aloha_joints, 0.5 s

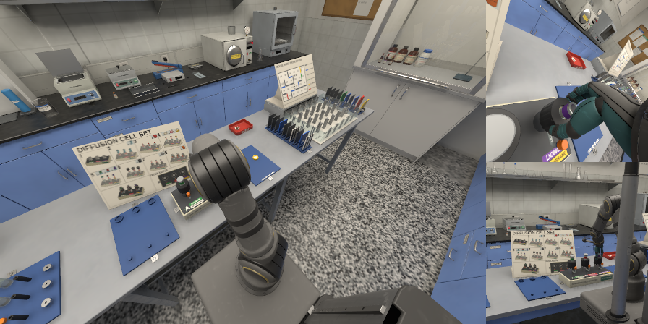R joints -27 19 -38 116 -32 27 72, 486 -126 124, -1 0 -100, 60 -80 -1, 46, tips 14 10 105, 18 69 106, 3 68 105. Torso joints 575. Base. Camera 2 110 697, 54 -42 -73, -61 -79 0
[-0.465, 0.329, -0.667, 2.016, -0.566, 0.471, 1.258, 0.57, 0.014, 0.010, 0.105, 0.018, 0.069, 0.106, 0.003, 0.068, 0.105, 0.575, 0.000, 0.000, 0.000]

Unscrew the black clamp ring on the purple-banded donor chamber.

[0.536, 0.217, 0.205, 2.091, 0.119, 0.201, -0.225, 0.39, 0.014, 0.029, 0.101, 0.018, 0.057, 0.105, 0.003, 0.062, 0.104, 0.575, 0.000, 0.000, 0.000]
